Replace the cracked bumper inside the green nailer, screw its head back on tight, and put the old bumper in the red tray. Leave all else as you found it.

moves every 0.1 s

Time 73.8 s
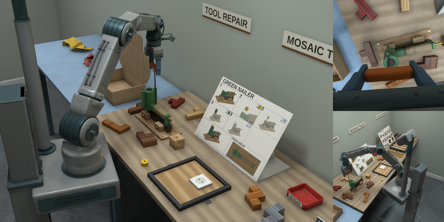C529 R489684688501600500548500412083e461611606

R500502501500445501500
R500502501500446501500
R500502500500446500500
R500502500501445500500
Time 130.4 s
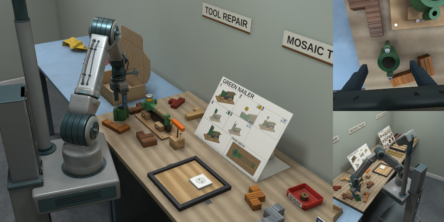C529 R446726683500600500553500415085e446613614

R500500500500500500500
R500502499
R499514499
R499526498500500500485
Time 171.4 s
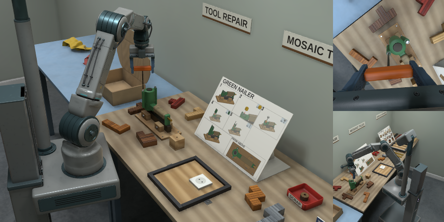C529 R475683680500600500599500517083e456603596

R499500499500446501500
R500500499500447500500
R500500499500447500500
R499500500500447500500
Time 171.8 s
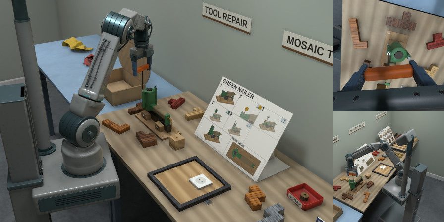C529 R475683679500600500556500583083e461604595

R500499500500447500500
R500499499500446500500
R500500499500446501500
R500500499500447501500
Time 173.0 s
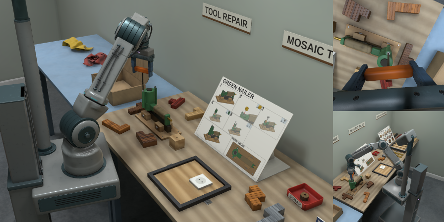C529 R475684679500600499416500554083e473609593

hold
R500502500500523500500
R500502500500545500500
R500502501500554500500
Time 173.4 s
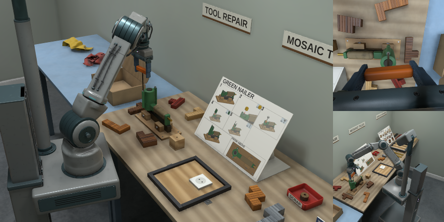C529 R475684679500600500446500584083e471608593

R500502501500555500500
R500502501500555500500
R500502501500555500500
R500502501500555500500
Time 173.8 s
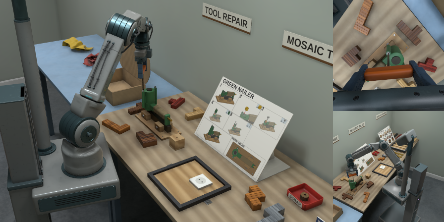C529 R475684679499600500524500597083e465605594

R500502501500555500500
R500502501500556500500
R500502501500556500500
R499502501500555500500
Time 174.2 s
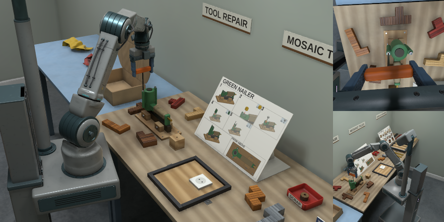C529 R475684679499600500587501549083e460604596

R499501501501555499500
R499501501501555499500
R500501501501555500500
R500501501501555500500
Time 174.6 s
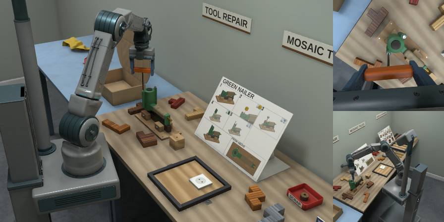C529 R475685679500600500595500470083e455603597

R500501501501555500500
R500501501501555500500
R500501501501555500500
R500501501501555500500
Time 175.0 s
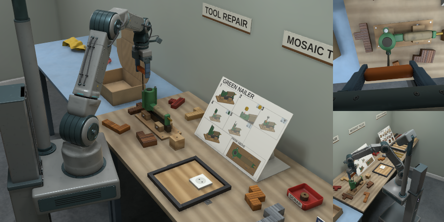C529 R475685679500600500544500410083e450602598

R500501501501555499500
R500501501500555499500
R500501501500555499500
R500501501501555499500
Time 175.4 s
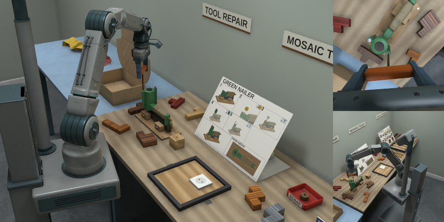C529 R475685679501600499465499406083e446602600

R500501501501556499500
R500501501501556499500
R500501501500556499500
R500501500500556499500
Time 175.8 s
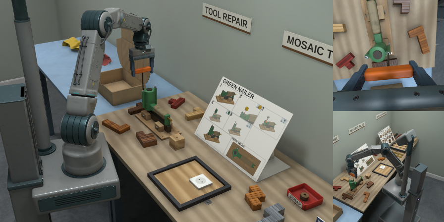C529 R475685679500600499408500461083e442603602

R500501500500553499500
R500501500500535500500
R500501500500515500500
hold
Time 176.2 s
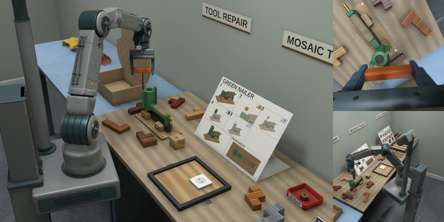C529 R475685679500600500400500498083e440603603

hold
R499497500500499499500
R499494500500491500500
R500493500500472500500
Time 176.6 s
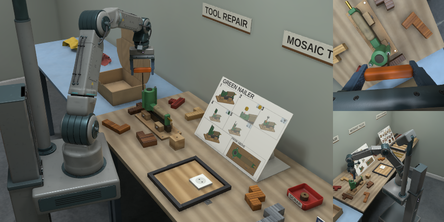C529 R475684679500600499401500487083e440603602

R500492500500454500500
R501497499500446500500
R501499500500445501500
R501499500500445501500
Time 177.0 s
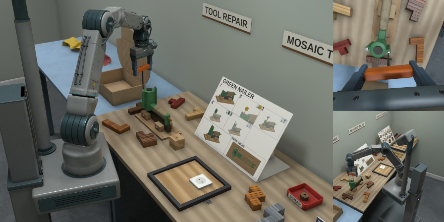C529 R475682679500600500441500419083e444602600

R501499500500445500500
R500499500500445500500
R500498500500445500500
R500498500500445501500
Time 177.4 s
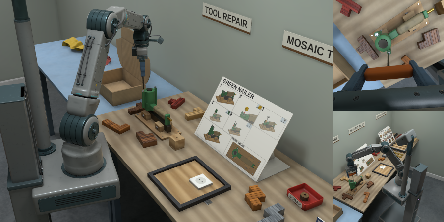C529 R475682679501600500519500402083e448602599

R500498501500445501500
R500499501500445500500
R499499500500445500500
R499499499500445500500
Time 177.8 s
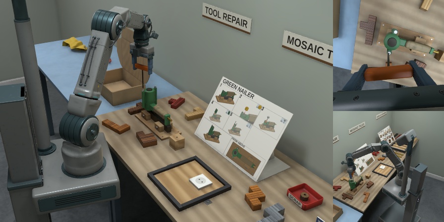C529 R475681680500600501585500448083e452602597

R500499500500445500500
R500498500500445500500
R500498500500445500500
R499498500500445500500
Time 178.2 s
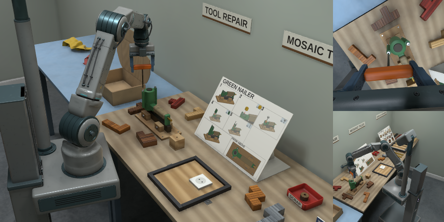C529 R475681680500600501596500528083e456602596

R499499500500445500500
R500499499500445500500
R500498499500445501500
R500498499500445501500
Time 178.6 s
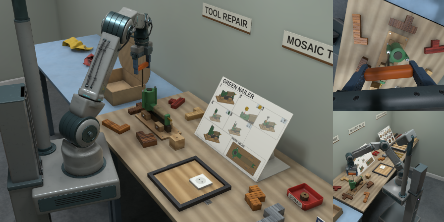C529 R475680679499600500544500590083e461604594

R500499499500445500500
R500498499500445500500
R500498499500445500500
R500499499500445500500
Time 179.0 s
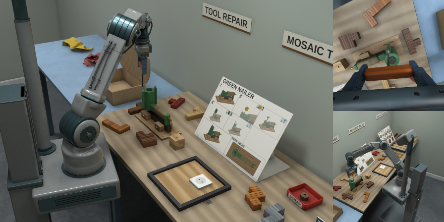C529 R475679679500600500463500593083e466605593

R502499501500448500500
R514498507500463501500
R528498514500479501500
R533499516500487500500
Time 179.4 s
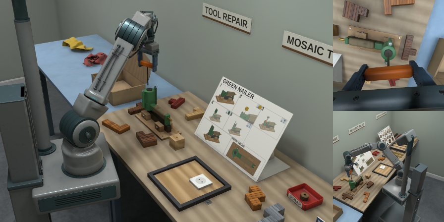C529 R482679683499600499424500565083e473611596

R528498514500490500500
R516498508
R505500503500498499500
hold
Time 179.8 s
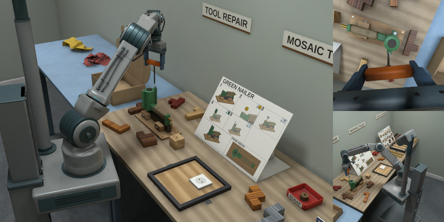C529 R488678687500600499419500559083e476616600

hold
R501502501500495500500
R502505502501490500500
R502507503501488500500
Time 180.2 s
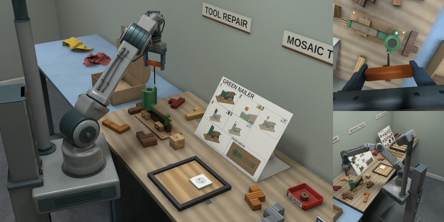C529 R489680687500600500414500551083e477616600

R502507503500489500500
R501507502500493500500
R499508501
R499507500
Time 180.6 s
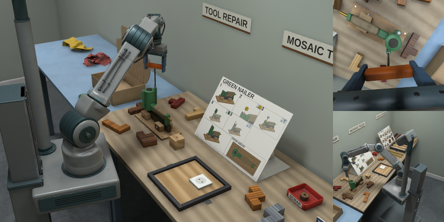C529 R489683688500600500410500543083e478618601

R500505499
hold
hold
R500504501499522501500
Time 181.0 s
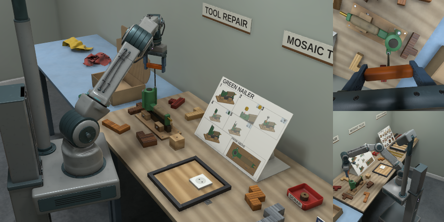C529 R489683688500600500412500547083e478618601

R500504501499544500500
R500504501500553500500
R500504501500554500500
R500504501500554500500
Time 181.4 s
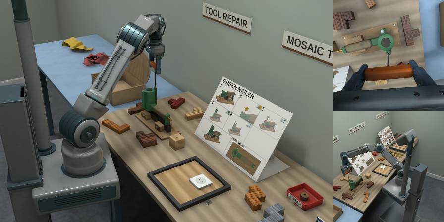C529 R489683688500600500470500595083e474616602

R500504501500554500500
R500504501500554500500
R500504501500554500500
R500504501500554500500
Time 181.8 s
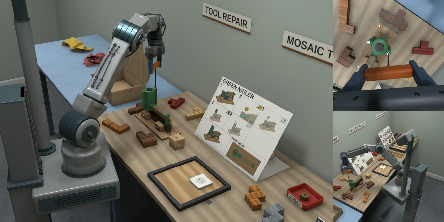C529 R489683688500600500547500588083e469614604

R500504501500554500500
R500504501500554500500
R499504501500554499500
R499504501500554499500
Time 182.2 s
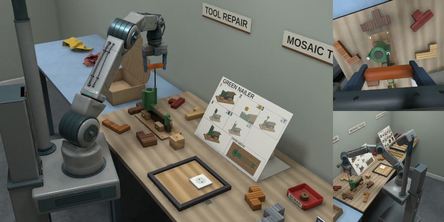C529 R489683688500600500596500527083e465612605

R500504501500554500500
R500504501501554501500
R500504501501554500500
R500504501501554500500
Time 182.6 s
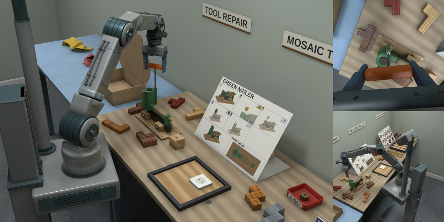C529 R489683688500600500587500450083e460611607

R500504502500554500500
R500504502500553500500
R499504501501553499500
R499504501501554499500
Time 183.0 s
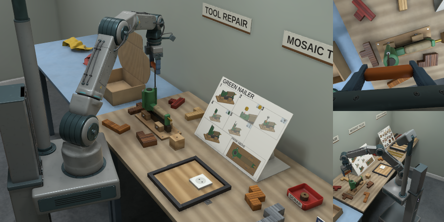C529 R489683688501600500525499403083e456611609

R500504501501554500500
R500502501501554500500
R500502501501554499500
R500502501501554499500
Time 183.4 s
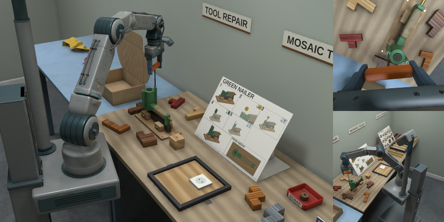C529 R489684688500600499447500415083e452611611

R500501501501554499500
R500501501501553499500
R500501500501549500500
R500497500
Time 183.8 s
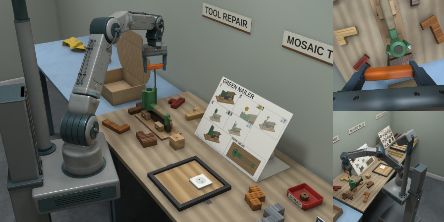C529 R489684688500600500404500471083e448612612

R499493500500499500500
R499493500500473500500
R501497500500456500500
R502500500500448500500
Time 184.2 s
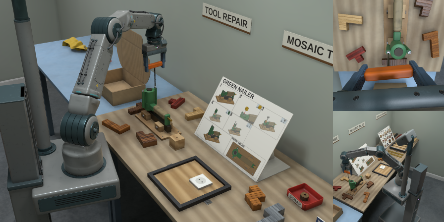C529 R489682688500600500427500432083e449611611

R501500500500447501500
R500499500500447501500
R500499500500447500500
R500500500500447500500
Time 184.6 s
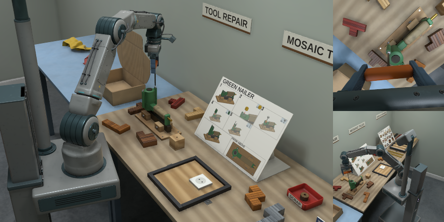C529 R489682688500600500498500400083e453611609

R500500500500446501500
R500500500500446501500
R500500500500447500500
R500500500500447500500
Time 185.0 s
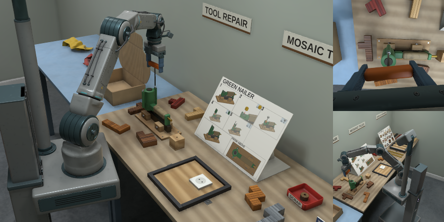C529 R489682689500600500571500430083e458611607

R500500500500447501500
R500500500500447501500
R500500500500446500500
R499499500500446500500
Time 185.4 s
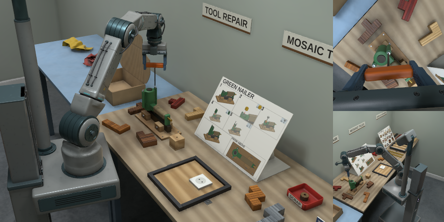C529 R489682689500600500600500503083e462612606

R499500500500447500500
R500500500500447500500
R500500499500447500500
R500499499500447501500
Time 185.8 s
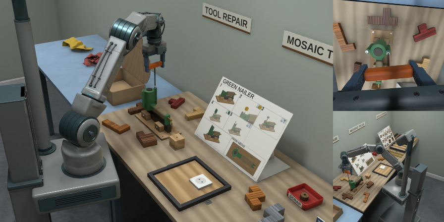C529 R489682689500600500568500574083e466613604

R499500499500446501500
R500500500500446500500
R500500499500447500500
R500499499500447500500
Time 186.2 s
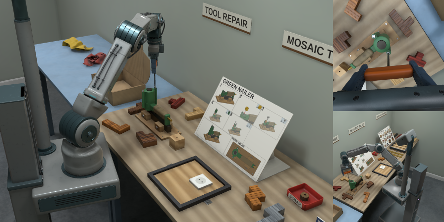C529 R489682688500600500494500600083e471614603

R500500499500447501500
R501500499500447501500
R501501500500450500500
R500502499500469500500
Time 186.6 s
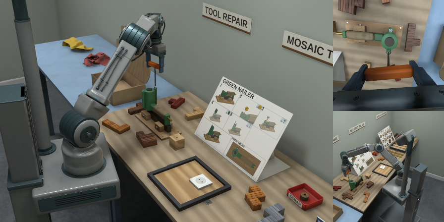C529 R489682688500600499428501569083e475616602

R499505499500489500500
R500505500
R500504500
R500502500
hold
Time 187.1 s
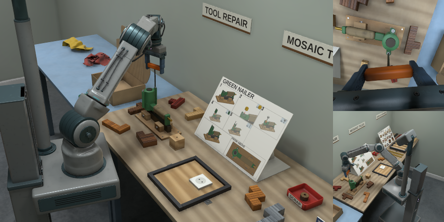C529 R489684688500600500425501566083e476617601

R500502500500500501500
hold
R499502500500504500500
R499502500500523500500
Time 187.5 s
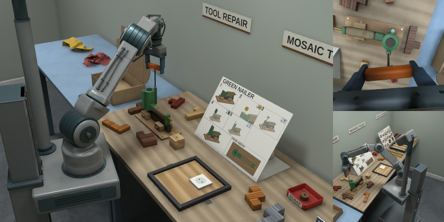C529 R489684688500600500427500568083e476617601

R500501501500543500500
R500501501500553500500
R500501501500555500500
R500501501500555500500
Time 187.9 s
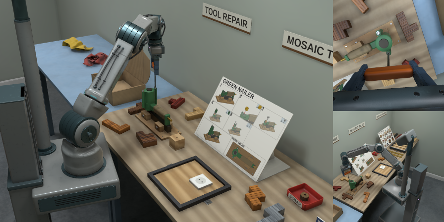C529 R489684688500600500489500599083e472615603

R500501501500554500500
R500501501500554500500
R500501501500554499500
R499501501500554499500
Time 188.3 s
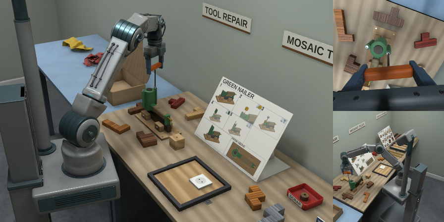C529 R489684688500600500565501576083e467613604

R500501501501554500500
R500501501501555500500
R500501501501555500500
R499501501500554500500
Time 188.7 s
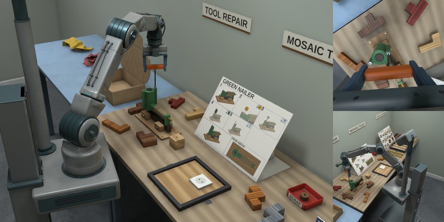C529 R489684688500600500600500504083e463612606

R500501501501554500500
R500501501501554500500
R500501501501554499500
R499501501501554499500
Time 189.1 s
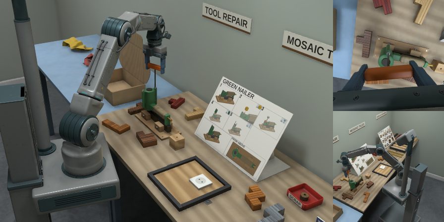C529 R489684688500600500571500430083e458611608

R500501501501555499500
R500501501501555500500
R500501501501554500500
R500501501501554499500
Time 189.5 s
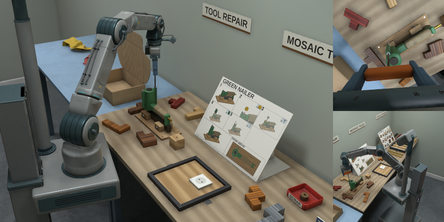C529 R489684688500600499497499400083e454611610

R500501501501554499500
R500500501501554499500
R500500501501554500500
R500500501501554499500
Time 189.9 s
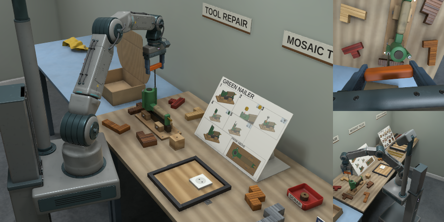C529 R489684688500600499425499434083e449612612

R499500500501550499500
R499496500
R500492500500499500500
R500492500500473501500
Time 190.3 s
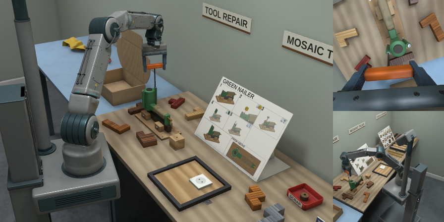C529 R489682688500600499405500468083e447612612

R501497500500456501500
R501500500500448500500
R501500500500447500500
R501500500500447501500
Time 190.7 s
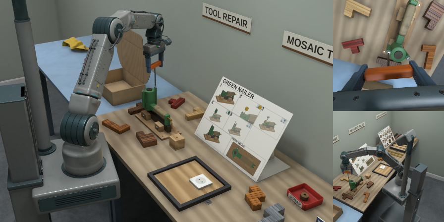C529 R489682688501600500450500413083e451611610

R501500500500447501500
R500500500500446500500
R499499500500446500500
R500499500500447501500
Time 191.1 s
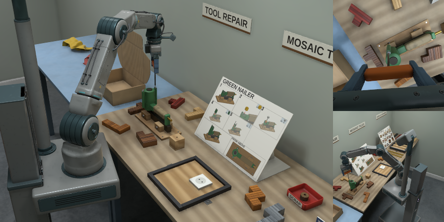C529 R489682688501600500529500404083e455611608

R501500500500447501500
R500500500500447500500
R499500500500447500500
R499500500500446501500
